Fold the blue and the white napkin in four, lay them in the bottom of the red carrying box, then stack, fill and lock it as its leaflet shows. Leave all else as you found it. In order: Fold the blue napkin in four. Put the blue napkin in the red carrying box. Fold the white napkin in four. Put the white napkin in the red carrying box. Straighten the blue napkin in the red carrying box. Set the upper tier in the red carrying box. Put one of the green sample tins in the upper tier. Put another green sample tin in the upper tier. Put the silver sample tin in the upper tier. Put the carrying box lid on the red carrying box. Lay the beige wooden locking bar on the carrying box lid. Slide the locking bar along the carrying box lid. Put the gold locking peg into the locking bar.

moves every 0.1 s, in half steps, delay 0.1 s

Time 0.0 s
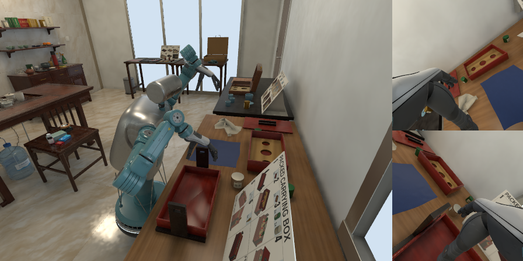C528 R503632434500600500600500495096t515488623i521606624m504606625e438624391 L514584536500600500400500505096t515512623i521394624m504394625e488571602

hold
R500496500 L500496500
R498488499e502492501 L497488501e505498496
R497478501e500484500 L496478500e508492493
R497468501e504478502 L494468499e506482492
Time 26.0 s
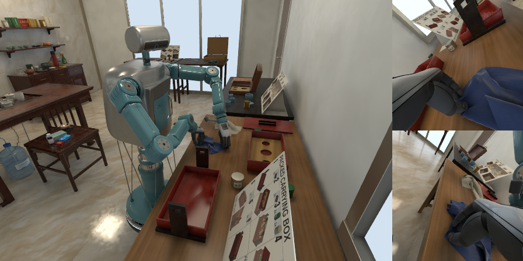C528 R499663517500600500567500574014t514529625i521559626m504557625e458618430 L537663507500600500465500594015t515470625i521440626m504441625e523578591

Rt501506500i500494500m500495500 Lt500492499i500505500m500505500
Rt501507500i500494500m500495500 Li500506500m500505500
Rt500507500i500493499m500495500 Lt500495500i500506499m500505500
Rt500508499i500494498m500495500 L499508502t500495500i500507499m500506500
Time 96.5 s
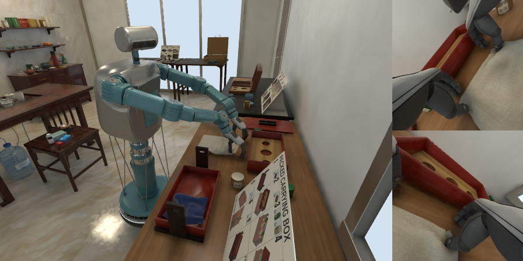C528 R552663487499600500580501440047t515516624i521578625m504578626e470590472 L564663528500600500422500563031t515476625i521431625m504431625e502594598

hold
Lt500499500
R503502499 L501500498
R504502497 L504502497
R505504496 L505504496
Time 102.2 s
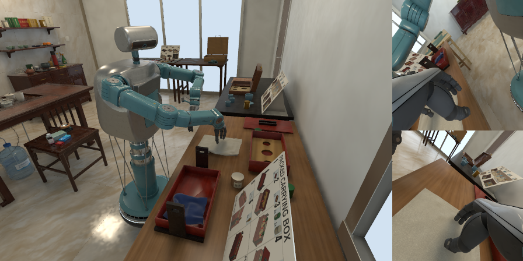C528 R532658518500600500547500589048t515515624i521578625m504578625e465593459 L487647533500600500516500599043t515482625i521424626m504425625e498590628

R489502517500474500500 L465548502499516502500
R494500508500486500500 L481526501499508502500
L493510501500504500500
hold
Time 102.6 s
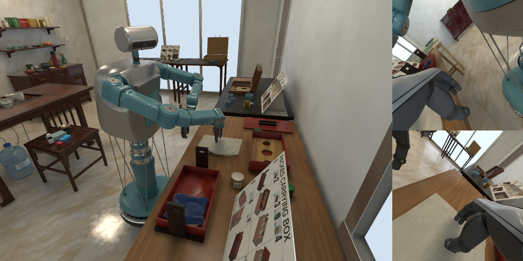C528 R530658522500600500529500596048t515515624i521578625m504578625e466594463 L480658534499600500528500596043t515482625i521424626m504425625e497595626

hold
hold
hold
B503500500
B512497500
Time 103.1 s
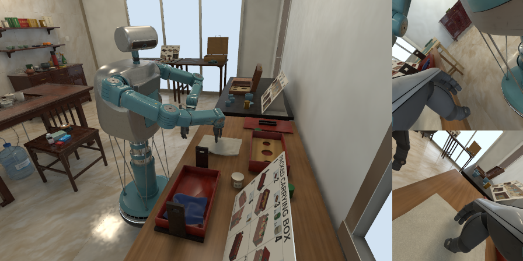C528 R530658522500600500529500596048t515515624i521578625m504578625e466594463 L480658534500600500529500596043t515482625i521424626m504425625e497595626

B527491501
R504504497500500500500 B540487502
B547485502
B548484501
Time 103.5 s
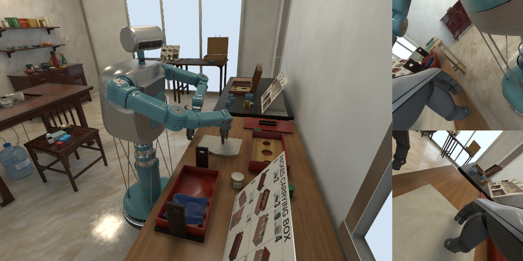C528 R541659515500600500528500596048t515515624i521578625m504578625e475594457 L491658527500600500529500596043t515482625i521424626m504425625e506595621

L499500502 B543486501
B531490501
B516495501
hold
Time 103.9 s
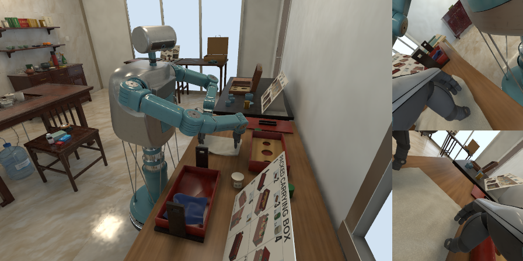C528 R557659505500600500528500596048t515515624i521578625m504578625e492594447 L507658517499600500528500596043t515482625i521424626m504425625e522595610

hold
hold
R501502498
hold
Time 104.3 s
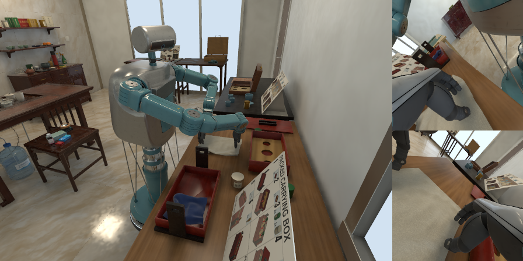C528 R556658506500600500528500596048t515515624i521578625m504578625e493594446 L506658518500600500528500596043t515482625i521424626m504425625e523595610

hold
R499500497t500501500 L500502500t500499500
R495504484t500505500i500495500m500495500 L501512494
R492510471 L502520488
R494520477t500505500m500496500 L499522488
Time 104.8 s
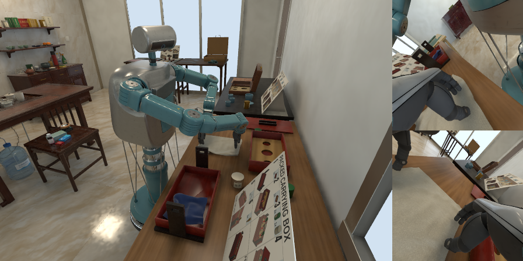C528 R556659505500600500528500596046t515516624i521577625m504577625e492594445 L506659517500600500528500596042t515482625i521424626m504425625e523595609

R497526489t500505500i500497500m500499500 L500522496
R498524499t500501500i500499500m500499500 L500520500
R500516500t500503500i500497500m500498500 L500516500
R500510500t500499500i500501500m500499500 L500508500
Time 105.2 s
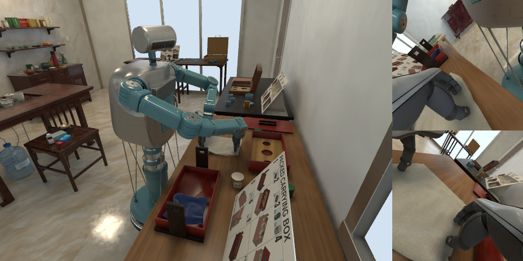C528 R555663501500600500528500596036t515522624i521572625m504573625e491597444 L506663516500600500528500596042t515481625i521424626m504425625e523598608

hold
hold
Rm500501500
Rt500503500i500496500m500497500 Lt500496500i500505500m500504500
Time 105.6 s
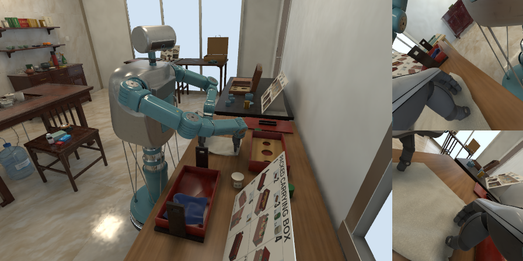C528 R555663502500600499528500596036t515521624i521573625m504572625e491597445 L506664516500600500528500596042t515482625i521425626m504425625e522598607

Rt500504500i500495500m500496500 Lt500495500i500506500m500505500
R500508500502500501500m500496500 Lt500495500i500506500m500505500
Rt500505500i500495500m500496500 L501506503t500495500i500507500m500505500
Ri500495500m500496500 Lt500495500i500507500m500505500
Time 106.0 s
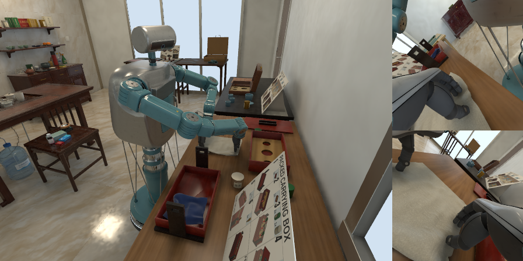C528 R555663501500600500528500596031t516522624i521568625m504568625e491597445 L506664516500600500528501596034t515479625i521430626m504430625e522598607

R498508499t499505500i500495500m500496500 Lt500495500i500507500m500505500
Rt500505500i500495500m500496500 Lt500494500i500507500m500505500
Rt500505500i500495500m500496500 L499504502t500494500i500507500m500505500
Rt500506500i500495500m500495500 Lt500494500i500508500m500505500
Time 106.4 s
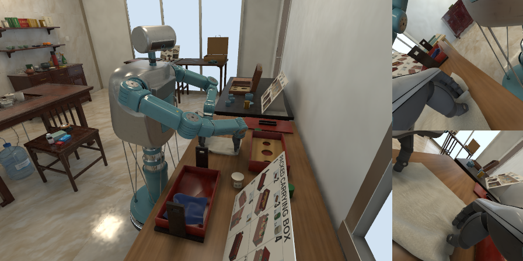C528 R555663501500600500528500596022t515525625i521562625m504563625e491597445 L506663516500600499528501596021t515473625i521438626m504436625e522598608

Rt500506500i500495500m500495500 L501506503t500494500i500508499m500505500
Rt500506500i500495500m500495500 Lt500494500i500508499m500505500
R500506500t500507500i500494500m500495500 Lt500494500i500507499m500505500
Rt500507500i500494500m500495500 Lt500493499i500506499m500505500
